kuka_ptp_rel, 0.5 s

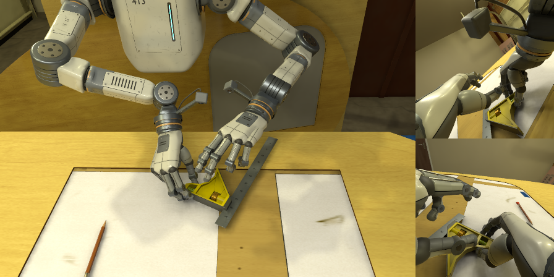R joints 80 5 -108 93 -156 72 -44, 489 120 36, 25 42 -87, 94 -31 13, 23, tips 16 28 124, 22 67 124, 6 64 125, -10 43 56, -22 42 51. L joints 1 56 -10 115 73 -26 -17, 479 188 92, 48 -33 -81, -69 44 -58, 49, tips 64 -52 112, 26 -121 116, 6 -111 127, -12 -48 102, -19 -42 80. Torso joints 622. Camera 945 215 599, -74 -8 -67, -6 100 -5

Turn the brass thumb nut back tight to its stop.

R: GRIP(7.7)
R: SET_thumb({thumb_x -1.2, thumb_y -0.8, thumb_z 0.0})
L: GRIP(21.7)
L: SET_thumb({thumb_x -8.9, thumb_y -14.2, thumb_z -12.4})
L: SET_index({index_x -6.4, index_y 18.0, index_z 12.8})
L: SET_middle({middle_x -1.4, middle_y 6.0, middle_z 0.5})
L: SET_ring({ring_x -1.7, ring_y -38.9, ring_z -5.3})
L: SET_little({little_x -11.2, little_y -54.1, little_z -4.8})
